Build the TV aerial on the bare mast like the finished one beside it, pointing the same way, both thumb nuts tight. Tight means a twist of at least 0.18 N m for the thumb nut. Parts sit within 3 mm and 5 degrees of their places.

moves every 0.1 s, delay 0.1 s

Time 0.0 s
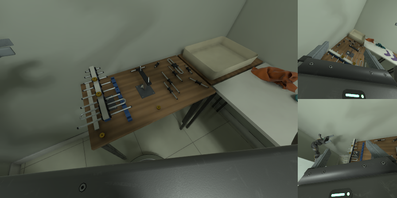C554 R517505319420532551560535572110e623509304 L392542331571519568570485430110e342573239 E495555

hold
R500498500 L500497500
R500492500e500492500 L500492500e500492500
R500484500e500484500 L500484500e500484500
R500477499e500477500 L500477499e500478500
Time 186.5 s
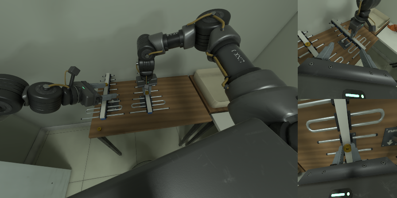C552 R496628359500600500403500477025e552537352 L454591332559553561573500431080e362576266 E479553

R500500499500496500500
R499500499500477500500
R499500499500457500500e495489498
R500500500500446500500
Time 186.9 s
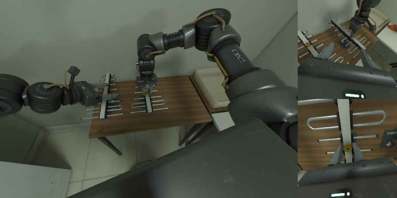C552 R495628359500600500406500465033e551536352 L454591332559553561573500431080e361576266 E479553

R500500500500444500500
R500500500500444500500
R500500500500443500500e495488497
R500499500500443500500
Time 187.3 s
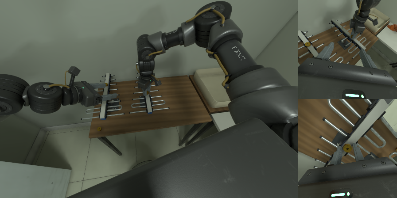C552 R495628359500600500457500410033e550532351 L454591332559553561573500431080e361576266 E479553

R500499499500443500500
R500500499500443500500
R500500500500444500500e495489497
R500500500500444500500
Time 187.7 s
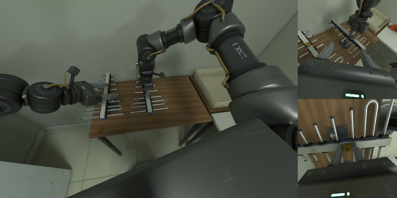C552 R496628359500600500535500406033e548527350 L454591332559553561573500431080e361576266 E479553

R500499500500443500500e499496499
R500499500500443500500
R501500500500444500500e502502501
R500500500500444500500
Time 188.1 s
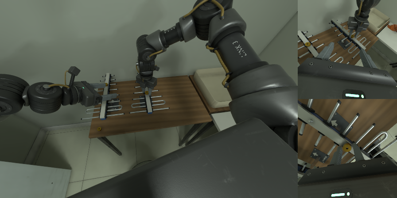C552 R496628359500600500591500459033e547525349 L454591332559553561573500431080e362576266 E479553

R500501500500443500500e502502501
R500500500500443500500
R500500500500444500500e501500500
R500499500500443500500e502500500
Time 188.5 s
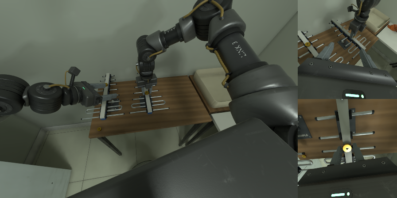C552 R496628359500600500593500536033e547526349 L454591332559553561573500431080e361577266 E479553

R500500500500443500500
R500500500499443500500e500499500
R500499500500444500500e501500500
R500500500500443500500
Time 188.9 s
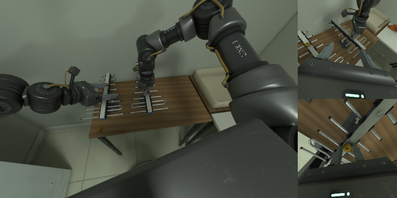C552 R495628359500600500540500592033e546525349 L454591332558553561573500431080e361576266 E479553

R500500500500443500500e501500500
R500500500500443500500
R501500499500443500500e502503501
R501500499500444500500
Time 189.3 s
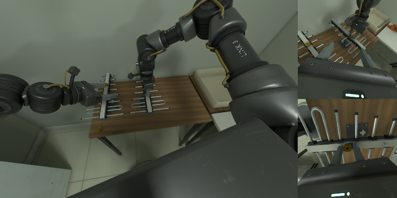C552 R495628359500600500462500592033e547525349 L454591332559553561573500431080e361576266 E479553

R500500500500444500500
R500499500500443500500
R499499500500446500500
R500500500500458500500
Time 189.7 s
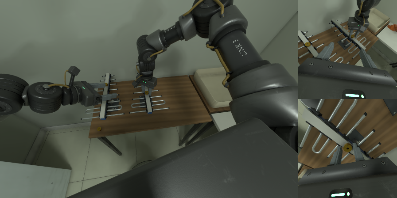C552 R496628359500600500407500537033e546523348 L454591332558553561573500431080e361576266 E479553

R501501500500473500500
R501500500500487500500
hold
R500500500
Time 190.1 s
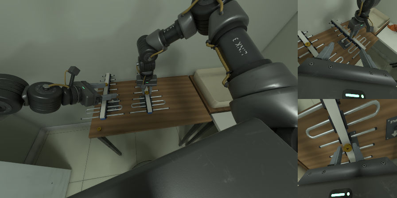C552 R496628359500600500400500495033e545521347 L454591332559553561573500431080e361576266 E479553

hold
hold
R500500500500500500466
hold
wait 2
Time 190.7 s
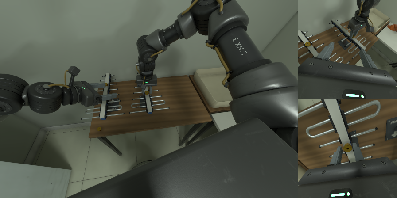C552 R496628359500600500400500495033e544521347 L454591332559553561573500431080e361576266 E479553

hold
hold
R501500500500512500500
R501500500500534500500
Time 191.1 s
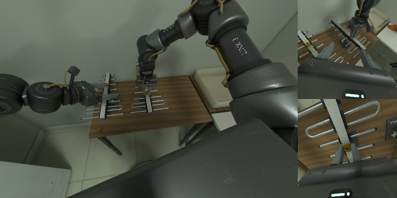C552 R495628359500600500400500496024e545521347 L454591332559553561573500431080e362576266 E479553

R501500500500552500500
R501499500500559500500
R501499500500559500500
R501499500500559500500
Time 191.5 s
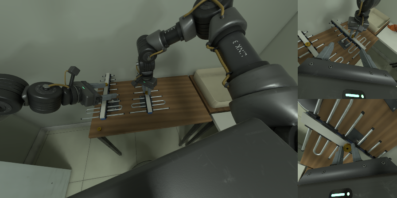C552 R496628359500600500421500562024e547525349 L454591332559553561573500431080e362576266 E479553

R501499500500554500500
R501499500500546500500e503506502
R501499500500535500500
R501499500500526500500
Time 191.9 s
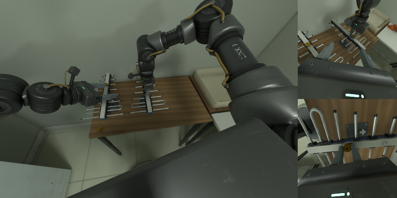C552 R496628359500600500480500598024e549529350 L454591332559553561573500431080e362576266 E479553

R501499500500521500500
R501499500500519500500
R501499500500518500500
R501499500500518500500
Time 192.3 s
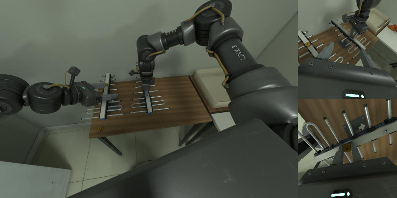C552 R496628359500600500510500599024e549531350 L454591332559553561573500431080e362577266 E479553

R501499500500518500500
R501499500500518500500
R501499500500518500500
R501499500500519500500
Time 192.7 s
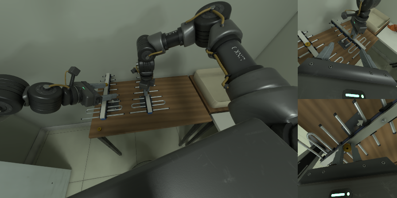C552 R496628359500600500535500594024e550533351 L454591332559553561573500431080e362577266 E479553

R501499500500519500500
R501499500500519500500
R501499500500518500500
R501499500500518500500
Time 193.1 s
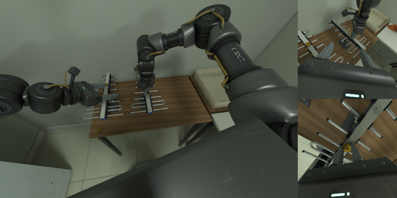C552 R496628359500600500558500581024e551534351 L454591332559553561573500431080e362577266 E479553

R501499500500516500500
R501499501500513500500
R501499501500509500500
R500500500500498500500
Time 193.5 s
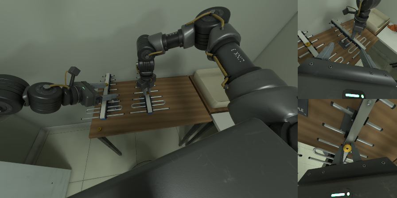C552 R496628359500600500572500569024e551535351 L454591332559553561573500431080e362577266 E479553

hold
hold
hold
hold
R501500500500501500500
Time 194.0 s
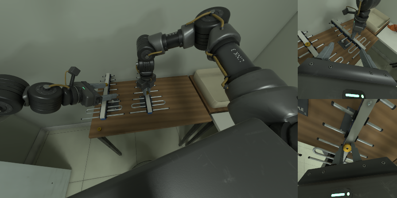C552 R495628359500600500570500571024e551535351 L454591332559553561573500431080e362577266 E479553

R501500500500503500500
R501500500500505500500
R500500500500506500500
hold
hold
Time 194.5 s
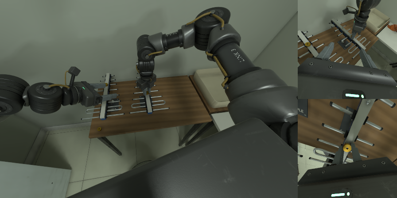C552 R496628359500600500573500568024e551536352 L454591332559553561573500431080e362577266 E479553

hold
R500500500500504500500
R500500500500506500500
R500500500500506500500
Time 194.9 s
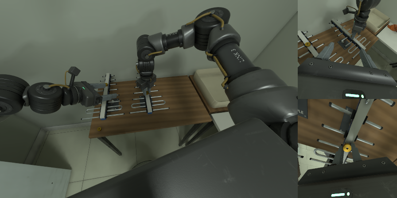C552 R495628359500600500575500567024e551536352 L454591332559553561573500431080e361577266 E479553

R500500500500505500500
R501500500500504500500
hold
hold
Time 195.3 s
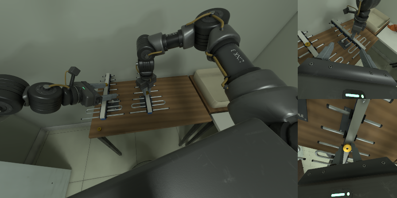C552 R495628359500600500578500562025e551536352 L454591332559553561573500431080e361577266 E479553

R500500500500503500500
R500500500500505500500
R500500500501506500500
R500500500501505500500e498495499
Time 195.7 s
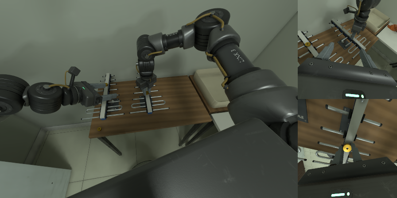C552 R495628359500600500580500560025e551536352 L454591332559553561573500431080e361577266 E479553

R501500500500504500500
hold
hold
hold
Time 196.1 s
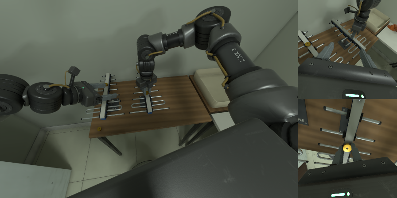C552 R496628359500600500583500556025e551535351 L454591332559553561573500431080e362576266 E479553

R500500500500500500517
hold
hold
hold
hold
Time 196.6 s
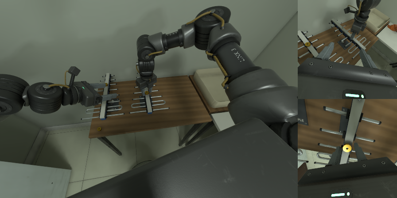C552 R495628359500600500583500556042e551535351 L454591332559553561573500431080e361576266 E479553

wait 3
R498486498501500501500
R494473498503500502500
R484470500508500505500
R476478503512500508500
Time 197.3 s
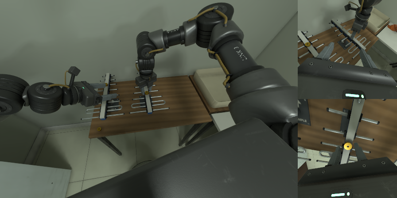C552 R494623358499600502583500556042e552532351 L454591332559553561573500431080e361576265 E479553

R474488506515500510500
R477496509516499511500
R481502510516499511500
R483504511516499512500
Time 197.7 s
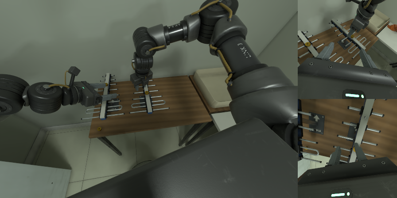C552 R485617361486597521583499556042e551529350 L454591332559553561573500431080e362576266 E479553

R485505512517500512500e502509502
R486505512517499511500e500511502
R486506511516499511500
R487508511516499512500
